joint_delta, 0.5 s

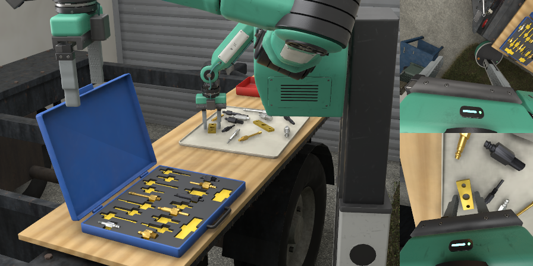R joints 60 85 -109 87 -91 41 -93, 357 -655 21, -1 0 -100, -100 -10 1, 40. L joints 24 111 -7 107 114 -101 13, 389 558 551, 0 0 -100, 0 -100 0, 110. Torso joints 862. Base. Camera 64 1437 827, 15 -92 -37, -99 -15 -4

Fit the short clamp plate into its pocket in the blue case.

R500500501499501501499460 B500500500
